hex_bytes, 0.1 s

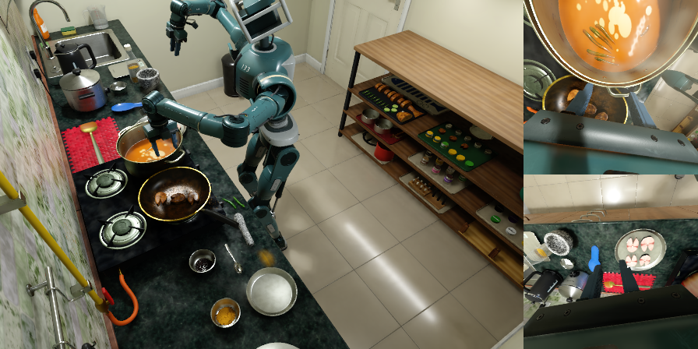R -414 786 1568, -27 96 2, 62 19 -76, 30. L -355 870 961, 0 100 0, 81 0 59, 62. Base. Camera 1992, 0 72 69, 100 0 0

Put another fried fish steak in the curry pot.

800800800800800800BA675E7B87FE7FF8056DA6F7800800800
